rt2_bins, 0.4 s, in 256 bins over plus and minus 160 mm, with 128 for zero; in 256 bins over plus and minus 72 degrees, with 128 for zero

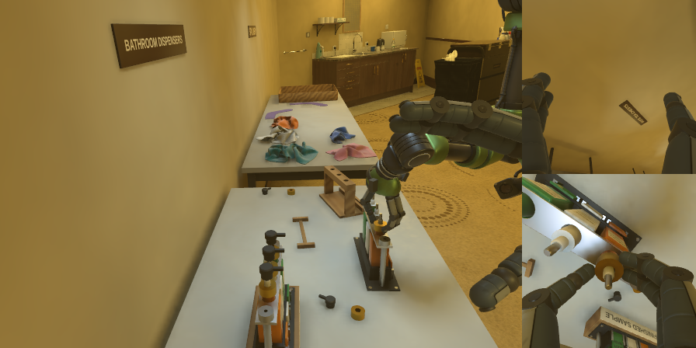R 425 -87 164, -1 0 -100, -64 77 1, 28, tips 0 -24 143, 12 20 145, -12 22 147. L 512 496 521, 96 28 -8, -25 64 -73, 126, tips 0 75 145, 12 -74 147, -12 -74 147. Base. Camera 626 767 653, 11 -92 -37, -99 -10 -7

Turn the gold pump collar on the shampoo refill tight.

0 129 128 128 128 128 163 202 128 128 128 128 128 128 128 128 128 128 128 128 128 128 128 0 128 128 128 128 128 128 128 128 128 128 128 128
